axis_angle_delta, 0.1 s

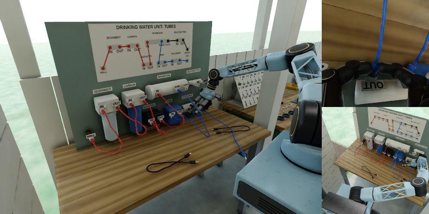R 753 -378 80, 21 20 -96, -5 98 19, 8, tips 0 -18 157, 30 125 156, 0 14 159, -30 126 156. Base. Camera 8 627 636, 71 -58 -39, -64 -76 -3

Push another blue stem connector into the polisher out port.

position: -0.1 0.1 0.0; rotation: 0.24 -0.21 0.95 0.2; gripper: 0.0; thumb: 0.0 -0.1 0.0; index: 0.0 0.0 0.0; middle: 0.0 0.0 0.1; ring: 0.0 0.0 0.0
base: 0.0 0.0 0.0
